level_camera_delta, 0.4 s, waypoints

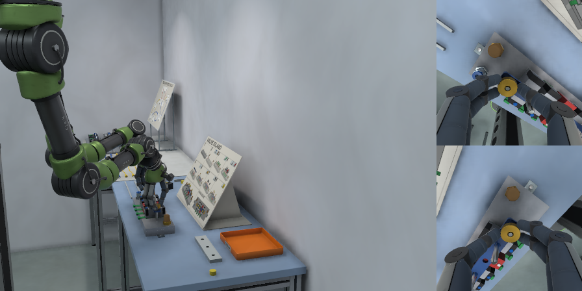R -224 561 1625, 0 100 0, -55 0 -84, 24, tips 0 -21 145, 12 20 147, -12 20 147. L -289 561 1833, 0 100 0, 76 0 -65, 23, tips 0 20 144, 12 -20 146, -12 -21 146. Base. Camera 1453, 0 21 98, 100 0 0

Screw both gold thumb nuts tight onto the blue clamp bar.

R501501499500561500482t500519492i500485494m500485494 L501500501500406501504t500502500i500498500m500498500 B500500500
